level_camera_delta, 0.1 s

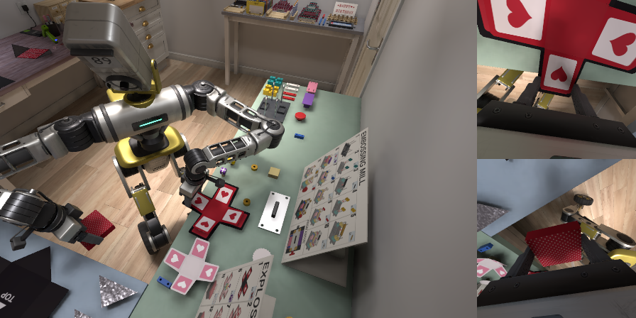R -415 670 343, 18 95 25, -81 0 58, 86. L -144 749 520, -15 99 7, -43 0 -90, 59. Base. Camera 774, 2 72 69, 100 -2 0

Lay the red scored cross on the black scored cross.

R500500500500500500498 L500500500500500500516 B500500500
